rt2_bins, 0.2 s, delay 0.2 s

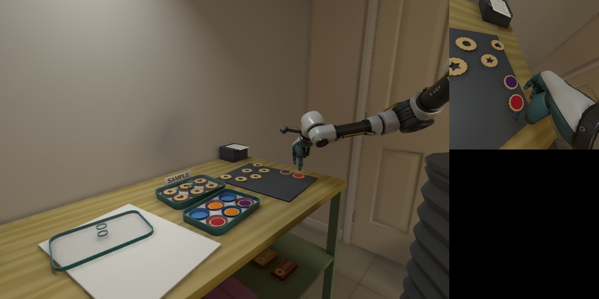R 339 -594 69, 3 0 -100, 14 -99 0, 39, tips 15 9 125, 15 84 125, 6 43 74, -9 40 66, -21 39 59. Base. Camera 480 440 411, 16 -95 -26, -99 -16 -3

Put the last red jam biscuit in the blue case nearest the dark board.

0 128 128 126 128 128 128 150 128 128 128 128 128 128 128 128 128 128 128 128 128 128 128 128 128 128
